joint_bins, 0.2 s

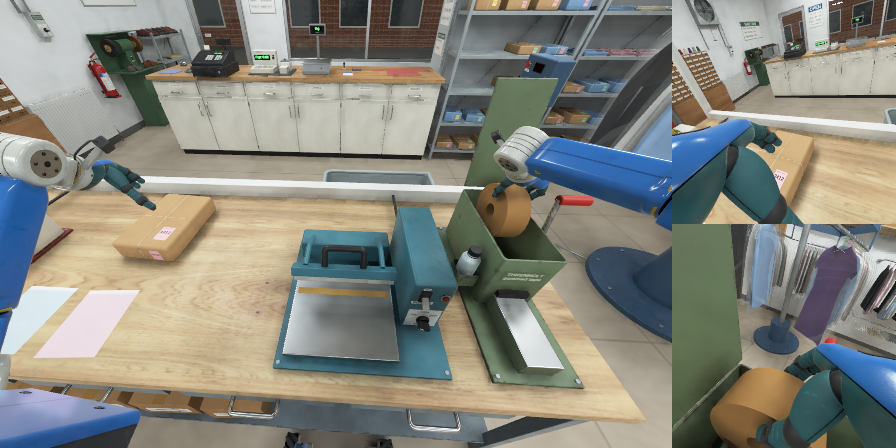R joints 79 68 -80 78 -126 81 -49, 713 -450 258, 43 0 -90, 0 -100 0, 54, tips 16 12 125, 21 80 125, 4 81 126. L joints 19 57 19 103 46 -87 57, 589 482 315, 33 -33 -88, -71 -70 -1, 96, tips 15 18 120, 21 -111 121, 4 -112 123. Torso joints 708. Base. Head 3 42. Camera 140 3 645, 74 4 -67, 5 -100 0

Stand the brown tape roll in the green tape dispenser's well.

128 128 128 128 128 128 128 103 128 128 128 128 128 128 128 128 128 128 128 128 128 128 128 128 255 128 128 128 128 128 128 128 128 128 128 128 128 128 128 128
